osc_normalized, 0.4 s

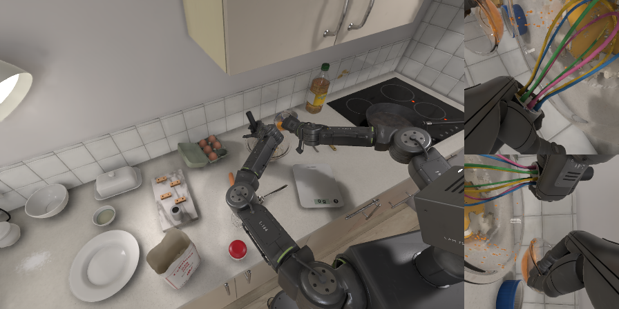R 727 10 125, 63 -36 -69, 67 71 24, 0, tips 15 31 105, 17 43 106, 4 40 103, -10 41 102, -22 46 92. L 752 190 108, 55 67 -50, -68 70 20, 9, tips 13 -2 105, 17 -25 71, 5 -23 65, -7 -20 62, -14 -28 82. Base. Camera 10 398 836, 65 -11 -75, -20 -98 -4

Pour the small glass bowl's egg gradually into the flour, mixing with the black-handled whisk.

[0.003, -0.006, -0.002, 0.000, 0.000, 0.000, 1.00, 0.000, 0.000, 0.000, 0.000, 0.000, 0.000, 0.000, 0.000, 0.000, 0.000, 0.000, 0.000, 0.000, 0.000, 0.000, 0.339, 0.008, 0.055, 0.015, -0.285, -0.001, 0.78, 0.000, 0.000, 0.000, 0.000, 0.000, 0.000, 0.000, 0.000, 0.000, 0.000, 0.000, 0.000, 0.000, 0.000, 0.000, 0.000, 0.000, 0.000]
